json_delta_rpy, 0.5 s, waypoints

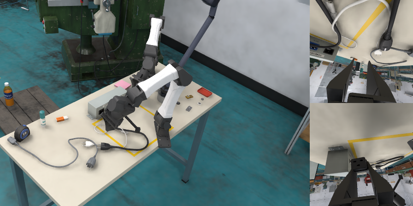R 189 55 925, 46 48 -75, -74 67 -2, 32. L 347 358 941, 60 -31 -74, 43 90 -3, 38. Camera 418 1539 2039, -18 -77 -61, -98 12 13

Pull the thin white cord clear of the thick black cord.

{"right": {"rotation": {"roll": 0.1, "pitch": 0.0, "yaw": 0.0}, "grip": 0.37}, "left": {"position": {"x": -79.6, "y": -13.4, "z": -16.5}, "rotation": {"roll": 1.2, "pitch": -1.1, "yaw": -13.8}}}
